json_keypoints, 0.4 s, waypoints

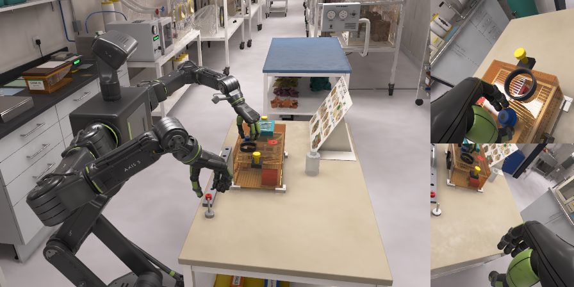R 412 -310 1112, -1 0 -100, 65 76 0, 38, tips 15 20 124, 21 74 125, 4 73 125, -12 74 122, -28 76 109. L 445 259 997, -1 1 -100, -87 50 1, 30, tips 14 -24 124, 24 -69 125, 6 -70 125, -10 -42 57, -22 -41 52. Base. Camera 626 -1154 1665, -20 88 -44, 98 19 -5
{"right": {"points": [413.2, -309.6, 1232.3, 393.4, -331.8, 1112.4, 431.3, -287.4, 1112.1], "thumb": [15.0, 20.1, 124.3], "index": [21.1, 73.6, 125.2], "middle": [4.0, 73.2, 125.4], "ring": [-12.3, 73.8, 122.0], "little": [-27.6, 75.9, 108.8]}, "left": {"points": [446.2, 257.6, 1117.2, 423.2, 271.4, 997.6, 466.8, 246.3, 996.9], "thumb": [14.3, -24.3, 124.0], "index": [24.0, -68.8, 125.5], "middle": [6.3, -70.3, 125.1], "ring": [-10.1, -41.6, 57.2], "little": [-22.1, -41.1, 52.0]}, "base": [0.0, 0.0, 0.000]}

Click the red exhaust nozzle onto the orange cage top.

{"right": {"points": [412.9, -309.4, 1232.3, 393.2, -331.7, 1112.5, 431.1, -287.2, 1112.2], "thumb": [14.6, 20.0, 124.2], "index": [20.9, 74.0, 125.2], "middle": [4.3, 73.6, 125.7], "little": [-27.5, 75.5, 109.7]}, "left": {"points": [446.3, 257.8, 1128.4, 422.2, 272.2, 1008.8, 468.2, 245.8, 1008.1], "thumb": [15.2, -22.9, 123.9], "index": [23.9, -71.2, 125.2], "middle": [6.3, -71.1, 125.0], "ring": [-10.1, -40.2, 65.7], "little": [-22.0, -40.4, 57.6]}}
